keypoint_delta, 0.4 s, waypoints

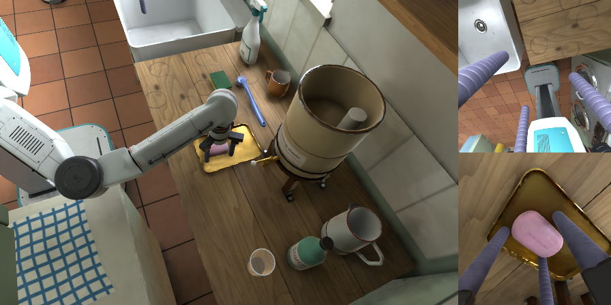R 32 832 473, -1 100 0, -33 -1 95, 86. L -245 556 876, 0 100 0, 39 0 -92, 116. Camera 849, 8 87 49, 100 -9 0

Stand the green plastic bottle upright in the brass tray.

R500486499499500504502500496 L500500500500500500500500500
